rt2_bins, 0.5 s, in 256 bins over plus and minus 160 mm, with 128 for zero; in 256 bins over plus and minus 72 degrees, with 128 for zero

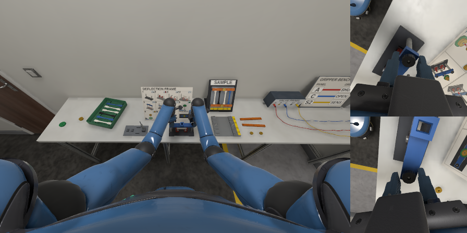R 592 -137 133, 0 0 -100, 91 41 0, 36. L 592 33 134, 0 -1 -100, 91 41 0, 36. Base. Head 0 54. Camera 104 0 897, 59 0 -81, 0 -100 0

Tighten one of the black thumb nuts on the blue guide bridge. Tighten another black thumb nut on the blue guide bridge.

0 128 129 128 128 127 155 255 128 128 128 128 128 156 255 128 128 128 128 128
